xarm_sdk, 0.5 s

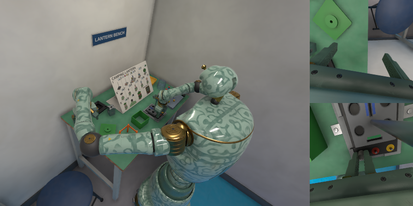R 397 -76 37, 0 1 -100, 26 -96 -1, 14. L 521 417 146, 1 -1 -100, 0 100 -1, 110. Base. Camera -92 611 923, 46 -57 -67, -63 -75 20
right.set_servo_cartesian([396.9, -76.3, 36.6, -179.6, 0.2, 15.2])
right.set_gripper_position(105)
left.set_servo_cartesian([520.7, 417.3, 145.8, -179.6, 0.3, 179.9])
left.set_gripper_position(850)
base.move(0.0, 0.0, 0.0)

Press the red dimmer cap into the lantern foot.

right.set_servo_cartesian([396.6, -76.3, 34.5, -179.7, 0.2, 15.3])
right.set_gripper_position(220)
left.set_servo_cartesian([522.1, 417.4, 145.9, -179.6, 0.3, 179.9])
base.move(0.1, -0.1, 0.0)
